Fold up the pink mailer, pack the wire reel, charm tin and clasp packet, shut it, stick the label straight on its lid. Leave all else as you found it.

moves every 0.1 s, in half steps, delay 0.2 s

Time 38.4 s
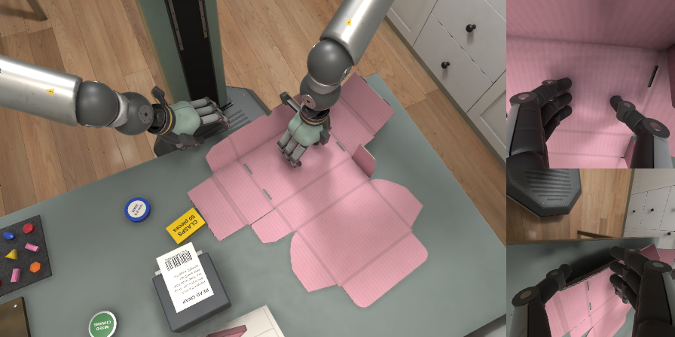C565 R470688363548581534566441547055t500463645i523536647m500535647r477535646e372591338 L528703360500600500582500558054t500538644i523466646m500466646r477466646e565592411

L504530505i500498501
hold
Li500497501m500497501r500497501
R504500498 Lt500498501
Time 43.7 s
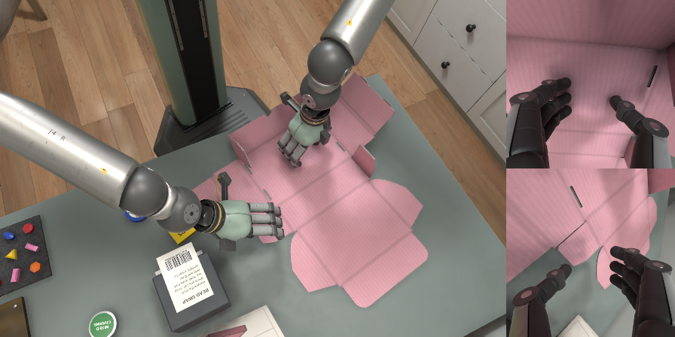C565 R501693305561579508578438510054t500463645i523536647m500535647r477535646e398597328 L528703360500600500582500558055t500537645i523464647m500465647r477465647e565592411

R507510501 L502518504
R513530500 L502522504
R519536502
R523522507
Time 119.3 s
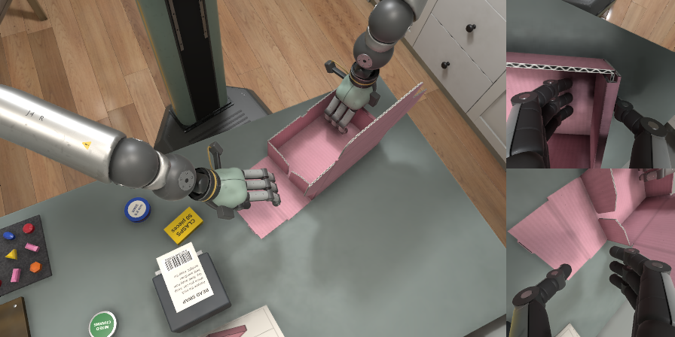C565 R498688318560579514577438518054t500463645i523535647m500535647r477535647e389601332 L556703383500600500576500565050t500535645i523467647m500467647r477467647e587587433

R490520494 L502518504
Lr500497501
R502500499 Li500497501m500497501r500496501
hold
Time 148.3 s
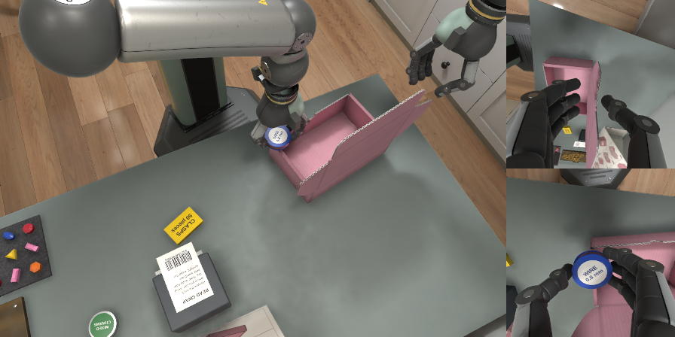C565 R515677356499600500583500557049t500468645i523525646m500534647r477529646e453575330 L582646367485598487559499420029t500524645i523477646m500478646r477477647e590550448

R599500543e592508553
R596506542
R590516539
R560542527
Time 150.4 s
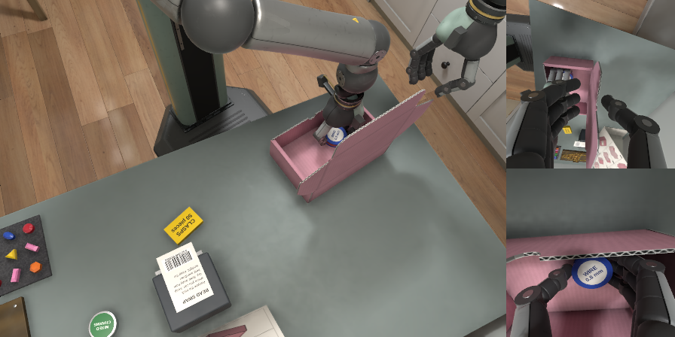C565 R547702369500600500582500557052t500466645i523527646m500536646r477531646e484594354 L582646367485598487559499420029t500524645i523477646m500478646r477477647e590549448

R496426500t500489500i500514501m500510500r500510500
R494406496t500488500i500515501m500511500r500512500
R485404492t500492500i500511500m500507500
R459426471m500502500e466432463
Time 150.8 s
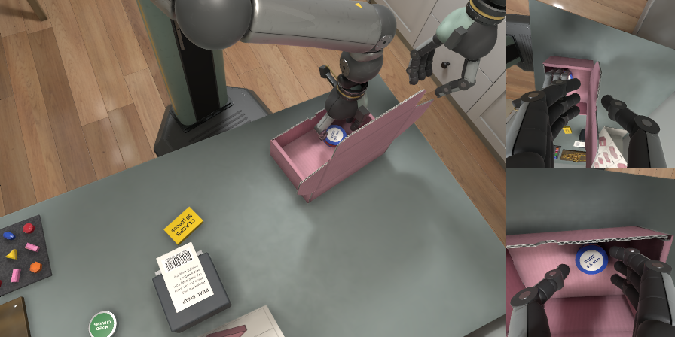C565 R546692369500600500582500557067t500459645i523537647m500543647r477538646e482589352 L582646367485598487559499420029t500524645i523477646m500478646r477477647e590549448

R433458448i500503500m500499500e445444451
R418478437m500498500e428470444
R415490435e423486446
R414496433e421490452
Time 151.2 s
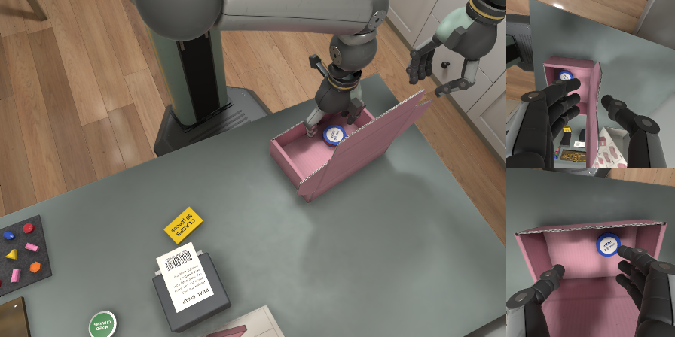C565 R537678361501600500582500557077t500453645i523546647m500547647r477545646e474576343 L583646367485598487559499420029t500524645i523477646m500478646r477477647e590550448

R415496435e423488460
R415496435
R416496436
R415496435
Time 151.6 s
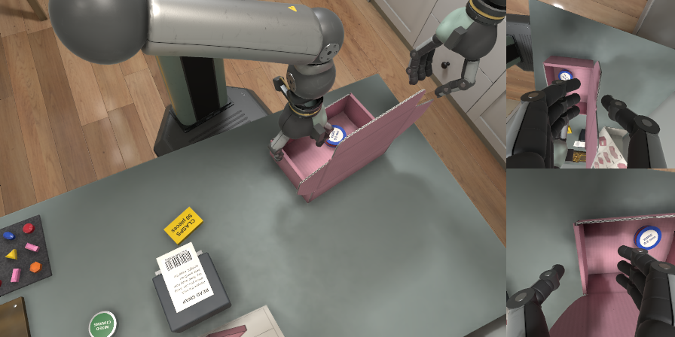C565 R516677344500600500582500557076t500453645i523546647m500546647r477545646e451572330 L582646367485598487559499420029t500524645i523477646m500478646r477477647e590549448

R415496435
R418496435
R418496435
R419496435
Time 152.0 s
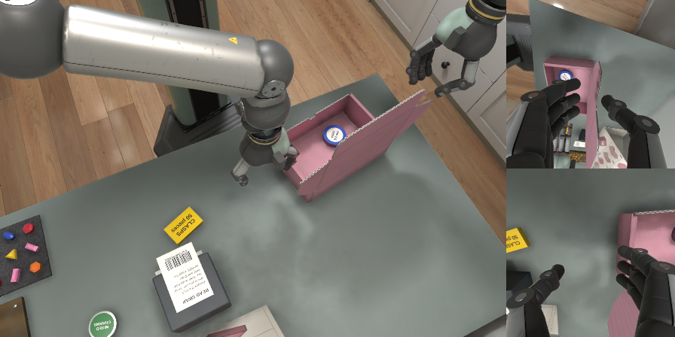C565 R497677329500600500582500557076t500453645i523546647m500546647r477545646e431571324 L582646367485598487559499420029t500524645i523477646m500478646r477477647e590549448

R419496433
R419498428
R420498427
R423500428
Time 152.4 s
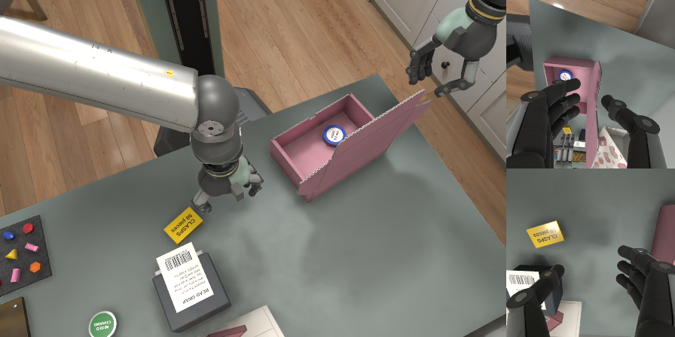C565 R479676314500600500582500557076t500453645i523546647m500546647r477545646e414571324 L582646367485598487559499420029t500524645i523477646m500478646r477477647e590549448

R425500428e459494507
R426500425
R427498427
R425498428
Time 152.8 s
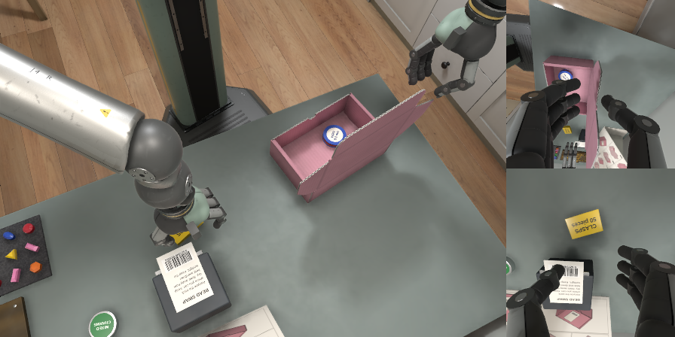C565 R463677297500600500582499557076t500453645i523546647m500546647r477545646e403571325 L582646367485598488559499420029t500524645i523477646m500478646r477477647e590550448

R426500429
R425502428
R427500427
R427502427e503524496
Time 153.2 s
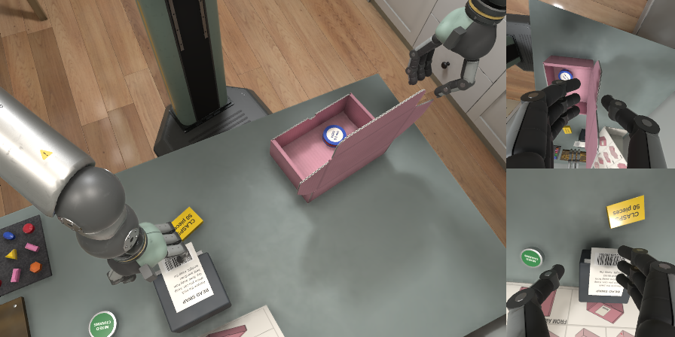C565 R446677281500600500582499557076t500453645i523546647m500546647r477545646e397572326 L582646367485598487559499420029t500524645i523477646m500478646r477477647e590550448

R428508430
R430528434
R439546438
R453570454
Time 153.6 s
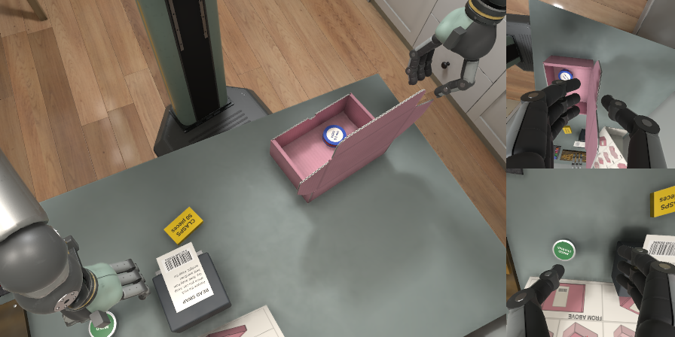C565 R430680264501600501582499557076t500453645i523546647m500546647r477545646e399577326 L582646367485598487559499420029t500524645i523477646m500478646r477477647e590549448

R467580469
R482554486
hold
hold
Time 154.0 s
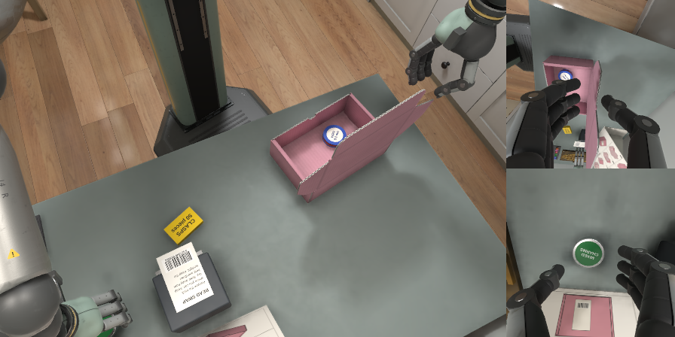C565 R422694257500600501582499557076t500453645i523546647m500546647r477545646e409588324 L582646367485598488559499420029t500524645i523477646m500478646r477477647e590549448

hold
hold
hold
hold
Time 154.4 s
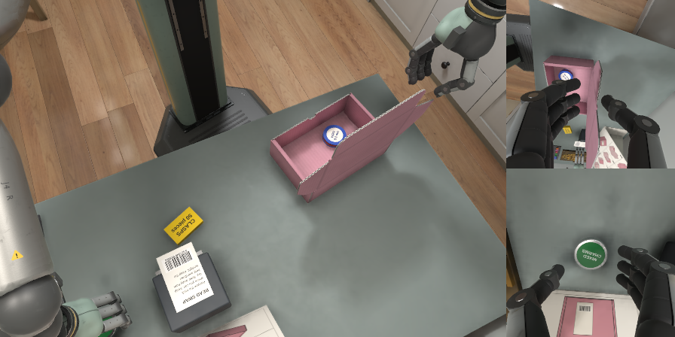C565 R422695256500600500582500557076t500453645i523546647m500546647r477545646e410590324 L582646367485598487559499420029t500524645i523477646m500478646r477477647e590549448

hold
hold
R495516513
R494534519500502500500
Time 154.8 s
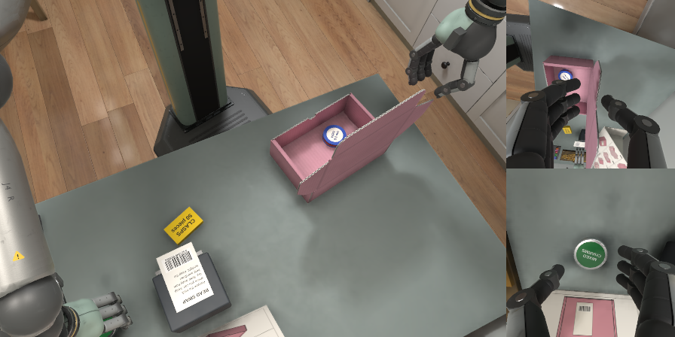C565 R422695256500600500582500557076t500453645i523546647m500546647r477545646e410590324 L582646367485598488559499420029t500524645i523477646m500478646r477477647e590549448

R495538513
R499532507
R502518504
hold
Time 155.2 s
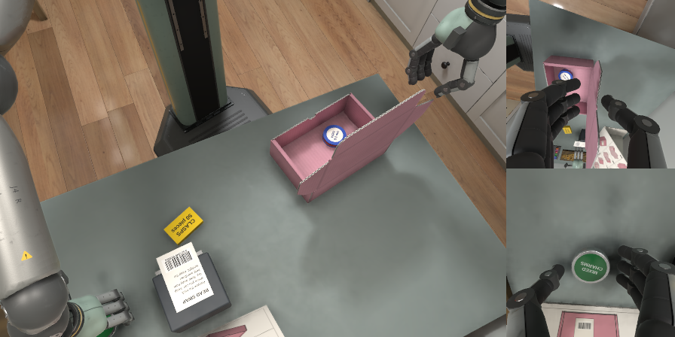C565 R421703258500600500583500556076t500453645i523546647m500546647r477545646e410594325 L582646367485598488559499420029t500524645i523477646m500478646r477477647e590549448

Rr500501500
hold
Rt500501500i500498500m500498500r500498500
Rt500505500i500495500m500494500r500494500
Rt500508500i500491500m500491500r500490500
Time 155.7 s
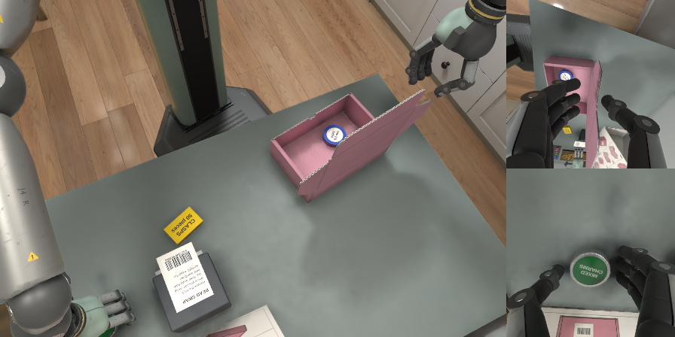C565 R421703258501600500583499556076t500453645i523546647m500546646r477545646e411595325 L582646367485598487559499420029t500524645i523477646m500478646r477477647e590549448

Rt500512500i500488500m500488500r500488500
Rt500512500i500488500m500488500r500488500
Rt500512500i500489500m500490500r500495500
Rt500505500i500495500m500495500r500495500
